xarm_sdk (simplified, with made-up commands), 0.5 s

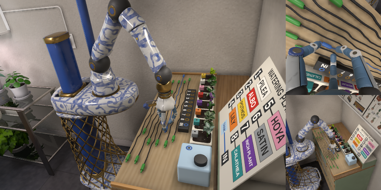R 435 -138 44, 0 2 -100, 2 100 2, 34, tips 0 -45 147, 13 8 147, -13 8 147. Base. Camera 622 -910 661, -31 81 -50, 95 29 -11
arm.set_servo_cartesian([435.0, -138.0, 44.4, 179.1, -0.2, 178.8])
arm.set_gripper_position(204)
arm.move_thumb(0.0, -44.9, 146.8)
arm.move_index(13.1, 7.5, 146.8)
arm.move_middle(-13.1, 7.5, 146.8)
base.move(0.0, 0.0, 0.0)

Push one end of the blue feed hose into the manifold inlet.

arm.set_servo_cartesian([434.6, -138.4, 31.9, 179.1, -0.2, 178.4])
arm.move_thumb(0.0, -44.8, 146.8)
arm.move_index(13.4, 8.2, 146.6)
arm.move_middle(-13.4, 8.2, 146.6)
